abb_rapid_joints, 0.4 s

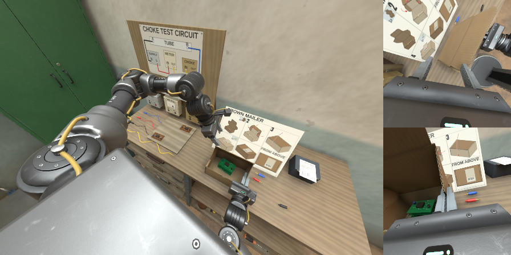R joints 8 4 -71 87 62 -12 7, 500 -3 110, 99 12 -10, 12 -99 0, 2. L joints 81 47 -78 125 -72 -15 92, 499 189 284, 32 -37 -87, -92 -36 -18, 69. Torso joints 874. Base. Camera 112 50 751, 55 43 -72, 62 -79 0
T_ROB_R: MoveAbsJ [8.4,3.6,-70.7,87.3,62.1,-12.3,7.2], vmax, fine, tool0;
T_ROB_R: g_MoveTo 2.1;
T_ROB_L: MoveAbsJ [81.3,47.1,-77.9,125.0,-71.7,-14.5,92.4], vmax, fine, tool0;
T_ROB_L: g_MoveTo 68.6;
Set_torso [874.1];
Set_base [0.0,0.0,0.0];

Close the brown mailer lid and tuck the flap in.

T_ROB_R: MoveAbsJ [8.4,3.5,-70.6,87.3,61.8,-13.6,6.9], vmax, fine, tool0;
T_ROB_R: g_MoveTo 0.0;
T_ROB_L: MoveAbsJ [93.0,27.2,-93.8,108.4,-70.8,-5.3,87.9], vmax, fine, tool0;
